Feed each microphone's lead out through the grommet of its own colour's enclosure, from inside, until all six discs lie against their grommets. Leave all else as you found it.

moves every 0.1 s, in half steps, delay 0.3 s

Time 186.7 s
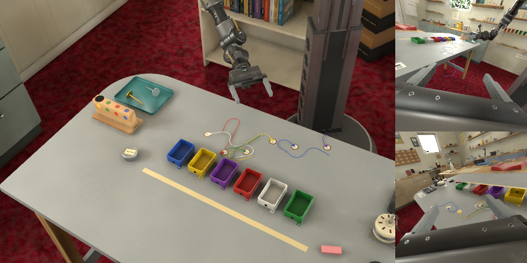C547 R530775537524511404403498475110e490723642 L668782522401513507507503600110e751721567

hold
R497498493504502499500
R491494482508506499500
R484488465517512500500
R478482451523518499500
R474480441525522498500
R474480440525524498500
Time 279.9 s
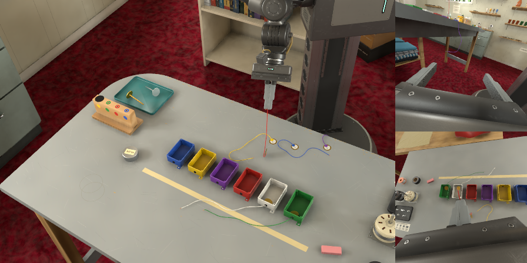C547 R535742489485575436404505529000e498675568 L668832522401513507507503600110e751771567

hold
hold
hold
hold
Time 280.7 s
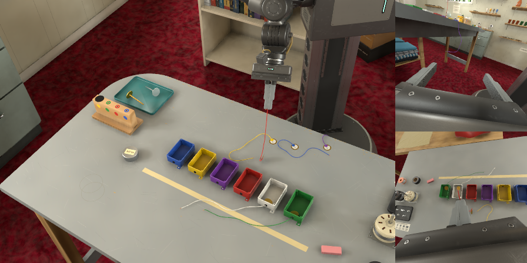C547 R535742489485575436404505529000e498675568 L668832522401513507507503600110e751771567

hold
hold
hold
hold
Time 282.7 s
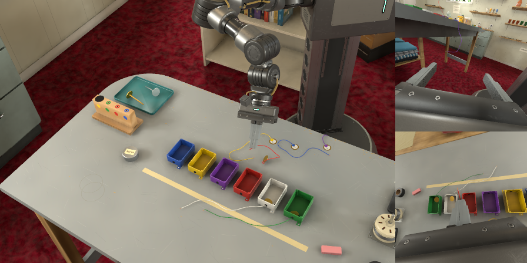C547 R521765469480577440409508540000e496696556 L668832522401513507507503600110e751771567

R477560468511506496500
R488550486514504492500
R504542511520502485500
R518538534527500481500
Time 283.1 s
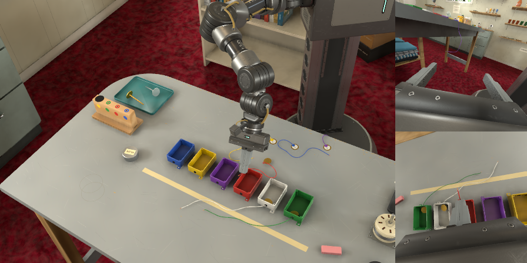C547 R514781459478583449412506547000e502703547 L668832522401513507507503600110e751771567

R528536549529498475500
R532536552531496475500
R526538543530496477500
R519540527523498482500
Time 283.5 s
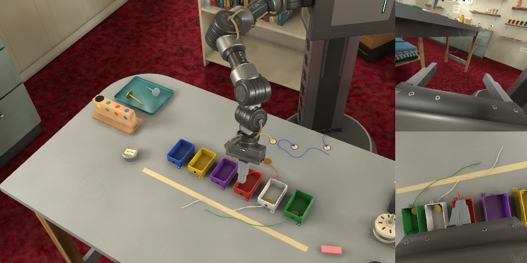C547 R514790460486591461413508549000e506708543 L668832522401513507507503600110e751771567

R511540511515500490500
R504536499510500494500
R499522492
R494508491
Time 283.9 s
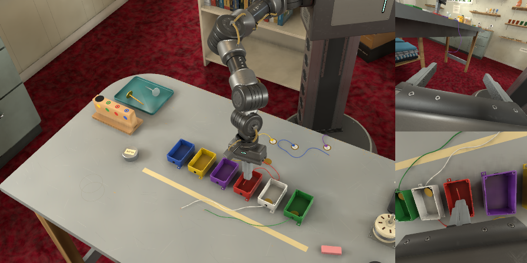C547 R519798469501598479414512549000e508711541 L668832522401513507507503600110e751771567

R495500493
hold
R499500498
hold
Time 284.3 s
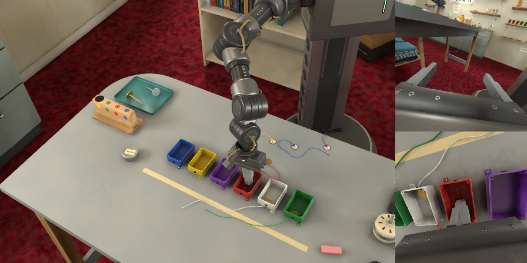C547 R519803468504599484414512550000e512715537 L668832522401513507507503600110e751771567

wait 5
R501500497502508499500
R500500496503514497500
R500500494503512497500
hold
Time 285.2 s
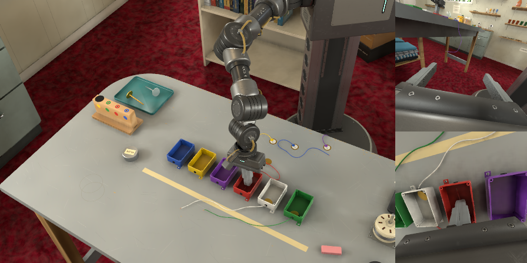C547 R519803467504599484414512550000e512715537 L668832522401513507507503600110e751771567

R499500496
R497500497
R497500497
R499500498
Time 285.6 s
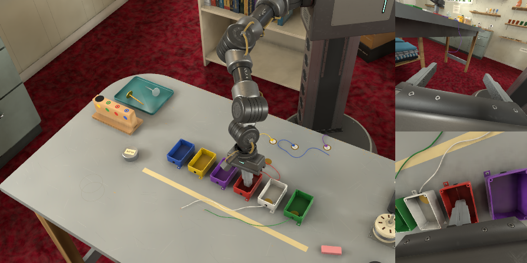C547 R519803466505599485418512556000e514716536 L668832522401513507507503600110e751771567

R499500498
hold
hold
R500498500
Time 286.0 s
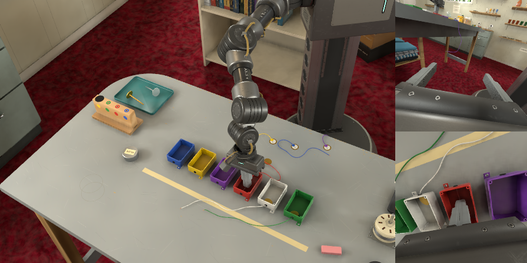C547 R518803465505599485418512556000e515716535 L668832522401513507507503600110e751771567

hold
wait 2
R499500498
R498500494
R498500494
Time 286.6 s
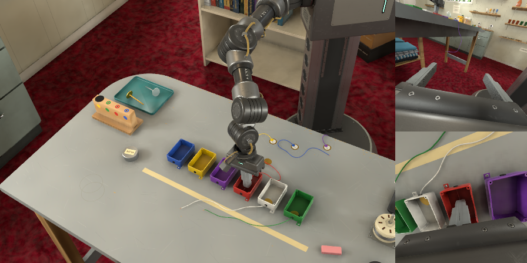C547 R518803465505599485418512556000e515716535 L668832522401513507507503600110e751771567

R496500495499500503500
hold
hold
hold
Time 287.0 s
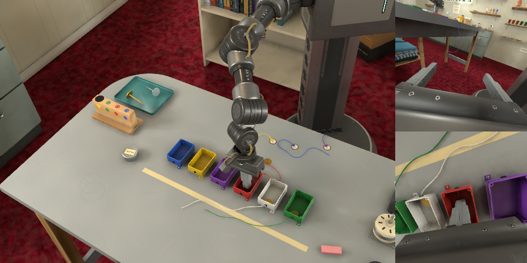C547 R517803464505599485418512556000e516716534 L668832522401513507507503600110e751771567

R500500500
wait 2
R494498491496502501500
R489496483493502503500
R485496480489502504500
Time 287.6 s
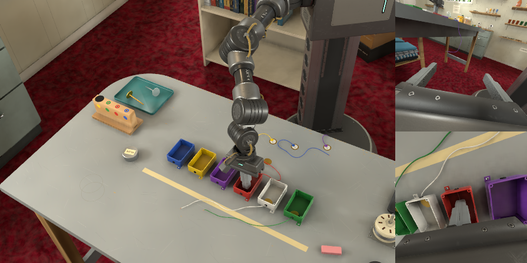C547 R517803464504599484418512556000e516716534 L668832522401513507507503600110e751771567

R489496483491500504520
R493496488494500502500
R498498494
hold
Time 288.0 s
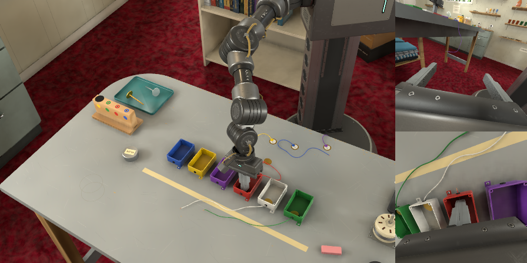C547 R515803461502598480418513556000e516716535 L668832522401513507507503600110e751771567

hold
hold
R500496500
R499480503
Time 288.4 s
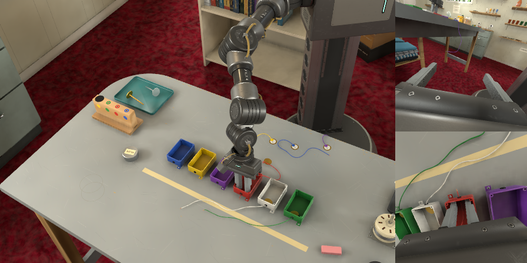C547 R514803460501598478418513556020e516717535 L668832522401513507507503600110e751771567

R497464503
R496460506
R498468505
R499482503
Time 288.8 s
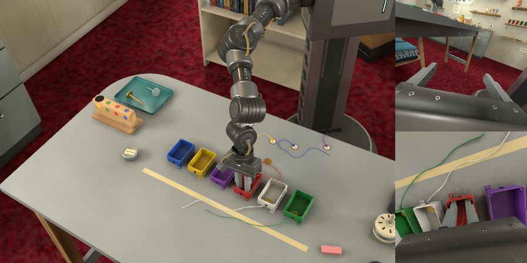C547 R514800460501597478418513556020e515716535 L668832522401513507507503600110e751771567

hold
hold
hold
hold
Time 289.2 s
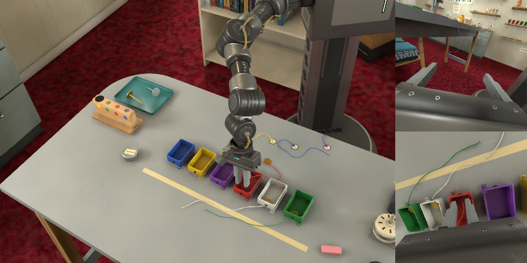C547 R514795461501597478418513556020e514712536 L668832522401513507507503600110e751771567

R494498491491500506496
R489498483485500510500
R483496474478500515500
R483496473475500519500
R483496474477502518500
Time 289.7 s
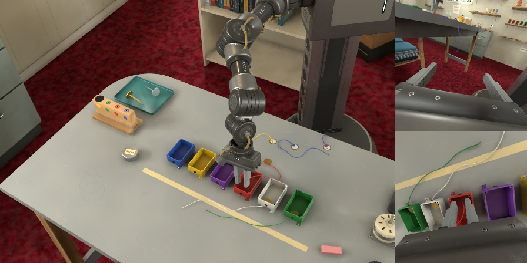C547 R513795460499597476418513556020e513712537 L668832522401513507507503600110e751771567

R489498478481502512500
R491508484490500506500
R495518487
R498524490e510508494
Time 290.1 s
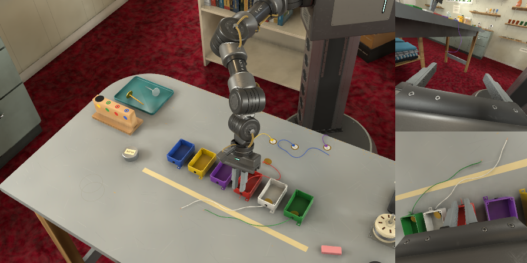C547 R510794455488591461417512554016e509712540 L668832522401513507507503600110e751771567

R500526494
R501526497
R504526500
R503518501
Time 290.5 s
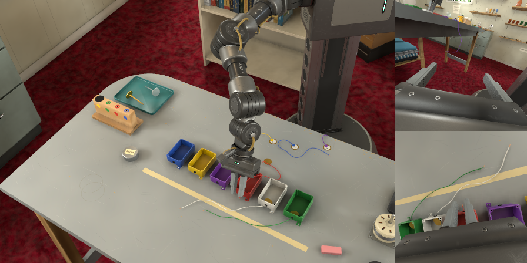C547 R509797452485589457416512554016e510714539 L668832522401513507507503600110e751771567

R502512499500500500484
R500506500
hold
hold
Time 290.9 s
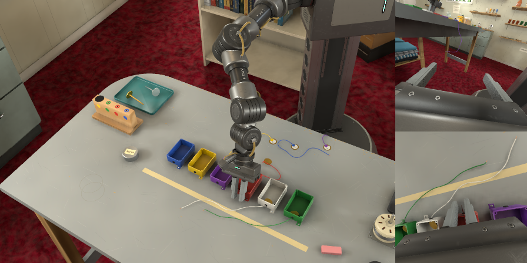C547 R509802451485589457416512554016e511717538 L668832522401513507507503600110e751771567

R497498499499500503500
R488494486495496509500
R478488472491492514500
R464484463486492519500e500512500
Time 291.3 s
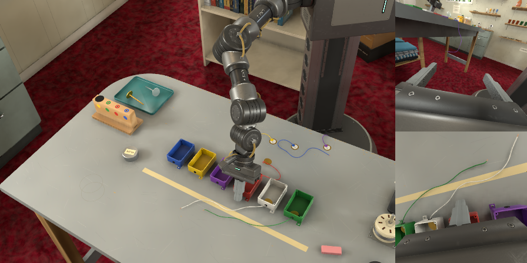C547 R509803451485589457416512554000e511717538 L668832522401513507507503600110e751771567

R454482460484496519500
R456486470487500516500
R466490479489504511500
R466492486490508508500
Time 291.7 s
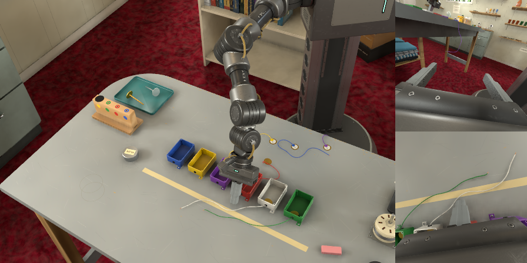C547 R505801446479585451413507550000e512718537 L668832522401513507507503600110e751772567

R459492489490512508500
R439490499489518511500
R421490512486526514500
R410490528487534516500
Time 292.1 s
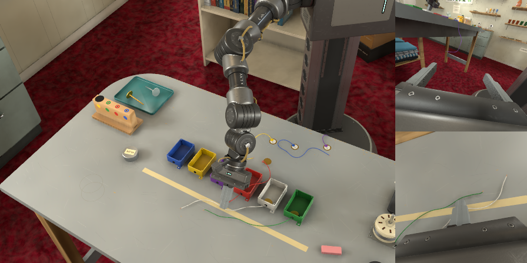C547 R497799442471579446414504551000e512720537 L668832522401513507507503600110e751772567

R407490537487536516500
R407488542490534513500
R406490544493530509500
R406492546496526506500
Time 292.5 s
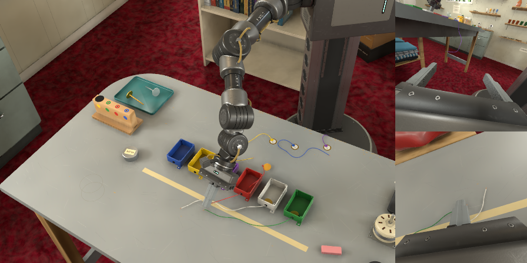C547 R482797444454571446424501565000e510722538 L668832522401513507507503600110e751772567

R405494549498524505500
R401494548500522504500
R403498548499518503500
R417500540499514503500
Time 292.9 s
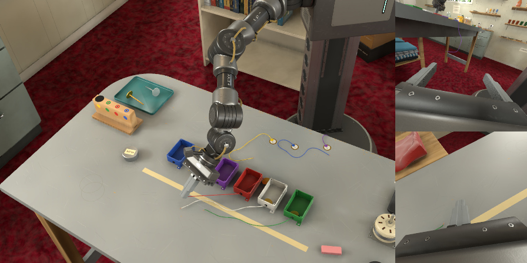C547 R465795452440565453439501579000e506723541 L669832522401512507507503600110e751772567

R435502531500512504500
R462502518
hold
hold
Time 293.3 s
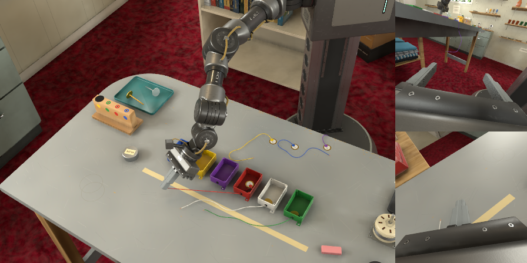C547 R449794461434564460449501586000e501724545 L668832522401512507507503600110e751772567

hold
R499500498
R501500497
R503500497
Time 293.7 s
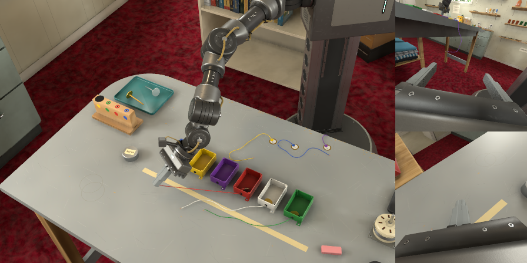C547 R444794464432563463452500588000e501725546 L668832522401513507507503600110e751772567

R501500497
R497502497502502499500
R490504502
R489502504500502500500
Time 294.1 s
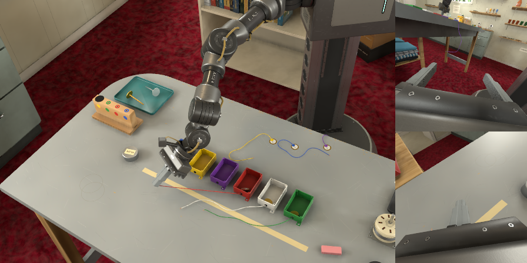C547 R443794463432563463452500588000e501725546 L668832522401513507507503600110e751772567

R486500508500502500500
R486498508
R484500509500502500500
R500500500500500500500
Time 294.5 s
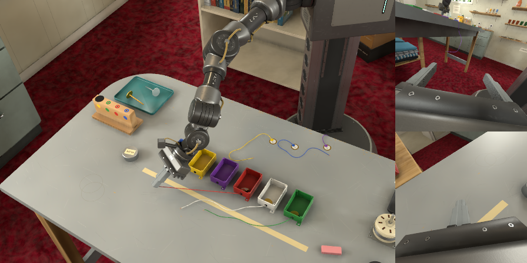C547 R443794463432564464453500588000e502726545 L668832522401513507507503600110e752772567

hold
hold
hold
hold
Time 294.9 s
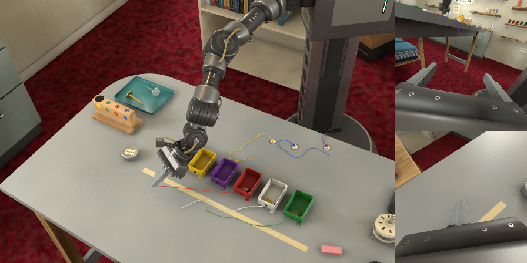C547 R442794463432564464453500588000e502726545 L668832522401513507507503600110e751772567

R498500501501502502500
R496500501
R495500504499502503500
R492500507498502501500
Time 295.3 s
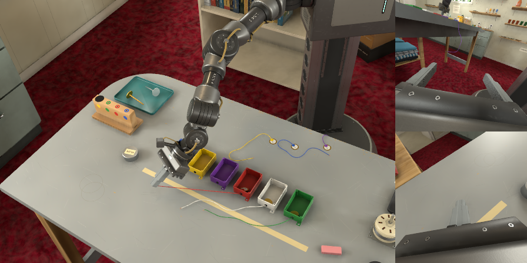C547 R442794463432564464453500588000e502726545 L668832522401513507507503600110e751772567

R488500509
R488498507
R487498505501502502500
R487500505
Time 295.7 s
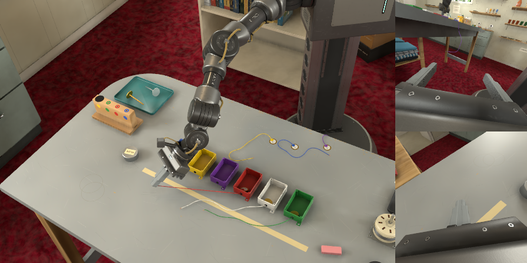C547 R442794464431563464454500589000e502726545 L668832522401513507507503600110e751772567

R485502506499504503500
R484500509
R484500509
R498500501500500500500
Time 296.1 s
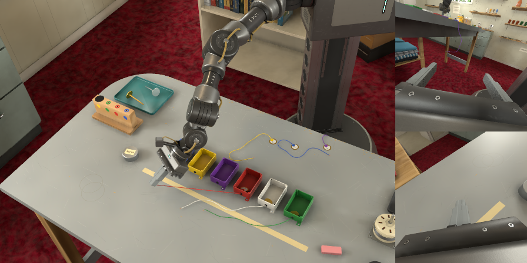C547 R441794464431564465454500589000e502726545 L668832522401512507507503600110e751772567

hold
hold
hold
hold
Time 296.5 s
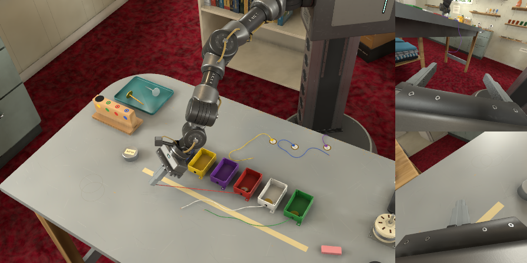C547 R441794465431564465455500589000e501726545 L668832522401512507507503600110e751772567

R494498502
R498500501500500500500
hold
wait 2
R498500501500500500528
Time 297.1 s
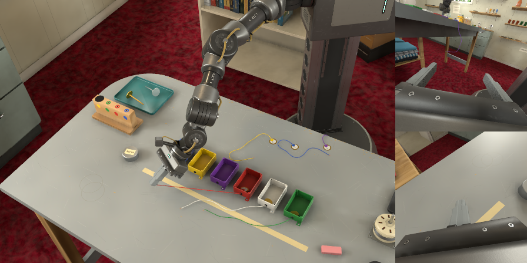C547 R441794465432564465454501589000e501726545 L668832522401513507507503600110e751772567

hold
hold
hold
R502498499 L500500500
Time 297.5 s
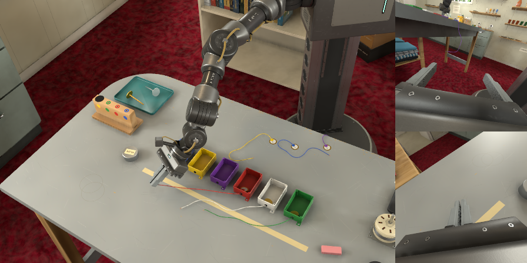C547 R441795465432564465454501589010e501726545 L668832522401513507507503600110e751772567

R502482506499502503500
R503464512
R516458517503498501500
R533464517503494497500
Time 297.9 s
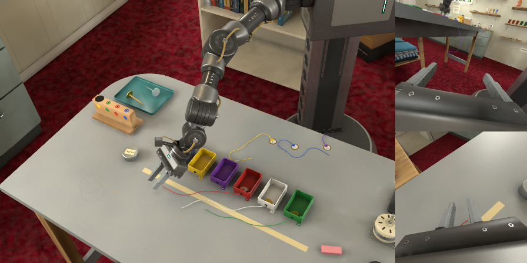C547 R441794465432564465455501589028e501726545 L668832522401513507507503600110e751772567

R562478514503486492500
R585492513504478488500
R605498516505472485500
R615500518505470485500
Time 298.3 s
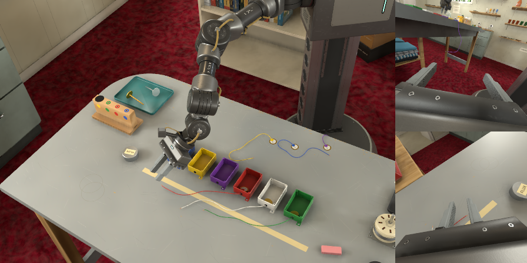C547 R446787468433565464452500588028e496720550 L668832522401513507507503600110e751772567

R624498519505468485500e477482535
R623500517503466486500e481484529
R625500517501466487500
R624500519501466487485
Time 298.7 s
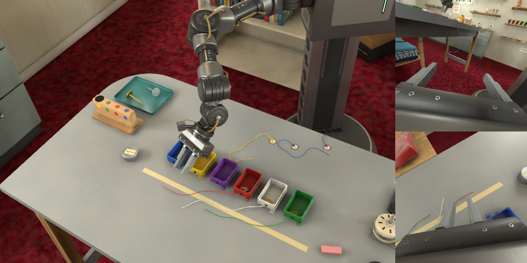C547 R467786471447571454436503577028e489715559 L668832522401513507507503600110e751772567

R624500519504468490500
R624500519508470493500
R616500514509472496500e520484475
R600502514510476498500
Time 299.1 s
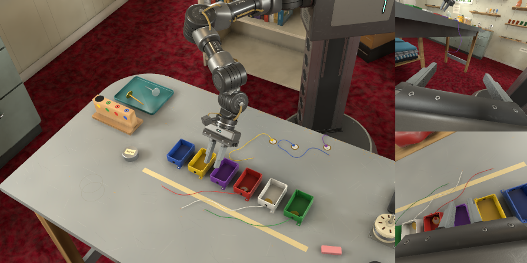C547 R493786475466575444420509560028e486713564 L668832522401513507507503600110e751772567

R571502510508484499500
R543500506506490500500
R520500503
R510500503502498499500
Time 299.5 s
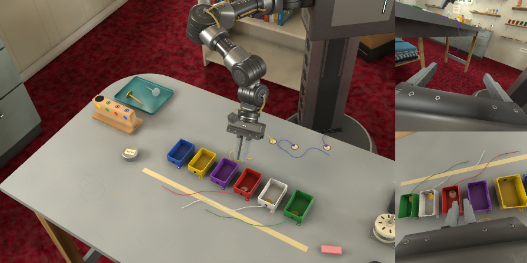C547 R515786477478579443411507545013e489711560 L668832522401513507507503600110e751772567

hold
hold
hold
R494502491501512491505
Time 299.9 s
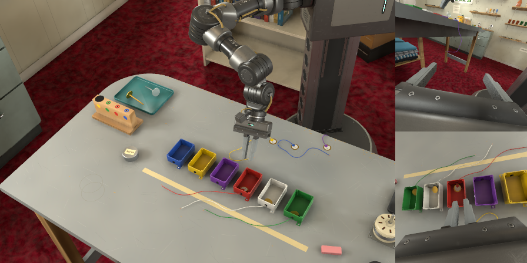C547 R519786478479581444410506543013e491710557 L668832522401513507507503600110e751772567

R486506482501526480500
R477508470501542470500
R470510463502554462500
R464512458503564458500
R462510455504570457500
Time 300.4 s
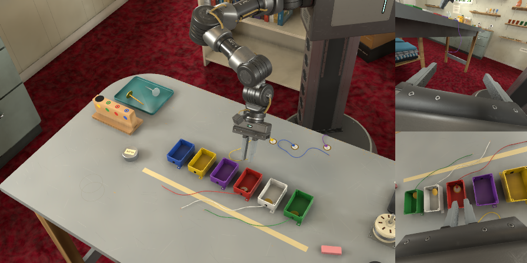C547 R518786476480582446414512550018e492711556 L668832522401513507507503600110e751772567

R462510453505574459500
R464510454504574462500e546508454
R469510461504566468500
R474508467503556475500
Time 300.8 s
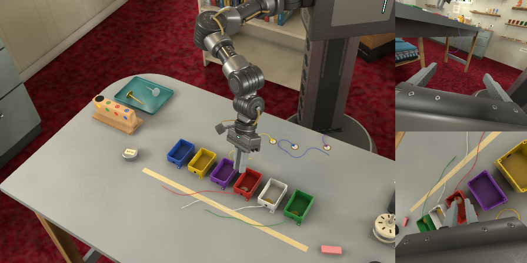C547 R510789468483588456450531581018e496713551 L668832522401513507507503600110e751772567

R480506478502540484500
R487502488501524491500
R493500494500510496500
R497500497500504500500
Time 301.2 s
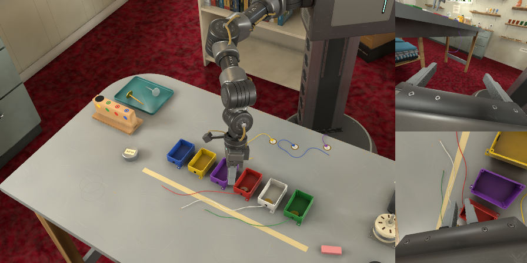C547 R504791460487593466501534594018e505715542 L668832522401513507507503600110e751772567

R499500498
hold
R500500500500500500500
hold
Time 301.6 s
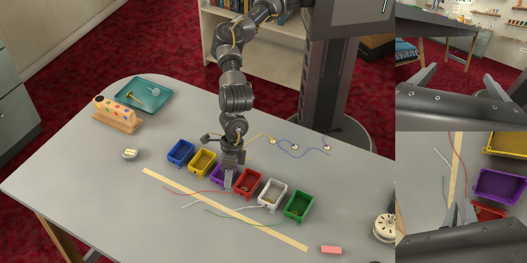C547 R502791458487594468513533593018e509716540 L668832522401513507507503600110e751772567

hold
R496506501509510494496
R494516502516518487500
R497520503518520486500
R499520503513516490500e583520456
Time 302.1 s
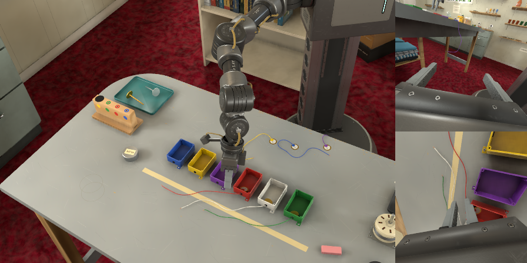C547 R502791458487594468513533593018e509716539 L668832522401513507507503600110e751772567

R496516501510514494500e579522462
R494512500510512494500e569526468
R496516495507508497500e546532481
R498528494504504499500
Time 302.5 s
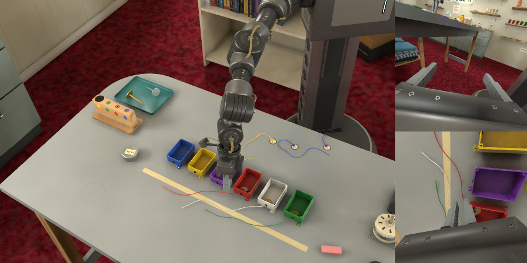C547 R501795458492598480527521594014e523719530 L668832522401513507507503600110e751771567

R497540497
R495534498
R497522497
R499512498
